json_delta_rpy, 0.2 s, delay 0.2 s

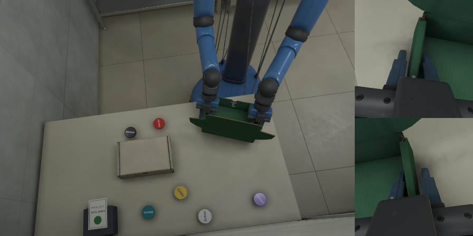R 514 -114 41, 53 0 -85, -1 -100 0, 26. L 515 115 41, 53 0 -85, -1 -100 0, 26. Base. Camera 975 -56 1159, -37 -15 -92, -24 97 -7

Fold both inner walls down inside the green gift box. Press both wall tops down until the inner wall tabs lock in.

{"right": {"position": {"x": -1.1, "y": -0.2, "z": -0.2}}}
